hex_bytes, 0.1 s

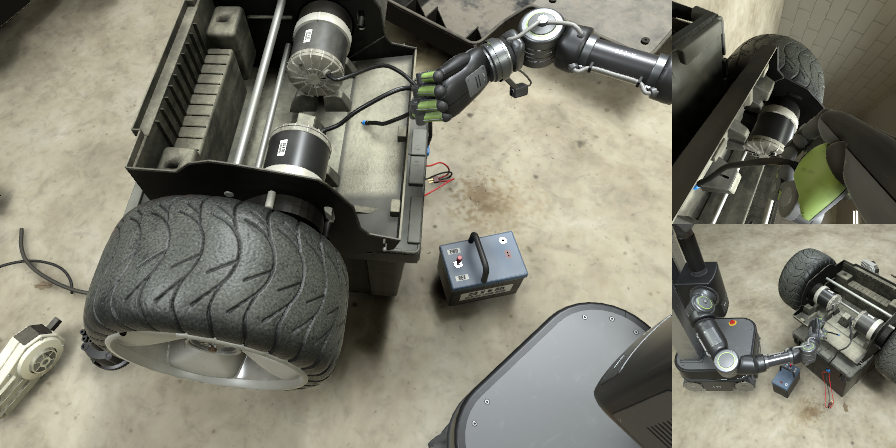R 51 659 565, -89 37 27, -36 -18 -92, 0, tips 18 38 96, 22 58 96, 6 52 66, -12 47 56, -25 45 51. Camera 1119, -9 88 47, 99 10 0

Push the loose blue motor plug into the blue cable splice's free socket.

7728137CB7FC7E47B5FF68008008008008008008008077F1800800800800800800
